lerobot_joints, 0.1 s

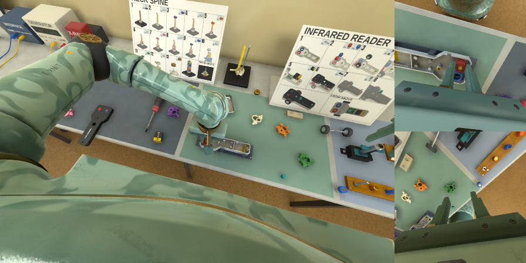R joints 108 83 -105 118 -123 104 -144, 380 -408 1003, 0 0 -100, -56 -83 0, 44. L joints 80 19 -107 110 93 -89 122, 347 39 840, 0 0 -100, 0 100 0, 21. Torso joints 347. Base. Camera 123 16 1362, 43 11 -89, 25 -97 0
{"right_j1.pos": 107.7, "right_j2.pos": 82.8, "right_j3.pos": -105.0, "right_j4.pos": 117.6, "right_j5.pos": -123.0, "right_j6.pos": 104.0, "right_j7.pos": -143.6, "right_grip.pos": 40, "left_j1.pos": 80.1, "left_j2.pos": 18.9, "left_j3.pos": -107.0, "left_j4.pos": 109.7, "left_j5.pos": 93.3, "left_j6.pos": -89.3, "left_j7.pos": 122.2, "left_grip.pos": 19, "t1.pos": 347.0, "forward.pos": 0.0, "left.pos": 0.0, "turn_left.pos": 0.0}

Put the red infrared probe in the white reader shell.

{"right_j1.pos": 107.7, "right_j2.pos": 82.7, "right_j3.pos": -105.0, "right_j4.pos": 117.5, "right_j5.pos": -123.0, "right_j6.pos": 104.1, "right_j7.pos": -143.6, "right_grip.pos": 40, "left_j1.pos": 79.9, "left_j2.pos": 19.1, "left_j3.pos": -107.1, "left_j4.pos": 109.6, "left_j5.pos": 93.0, "left_j6.pos": -89.1, "left_j7.pos": 122.1, "left_grip.pos": 0, "t1.pos": 346.7, "forward.pos": 0.0, "left.pos": 0.0, "turn_left.pos": 0.0}
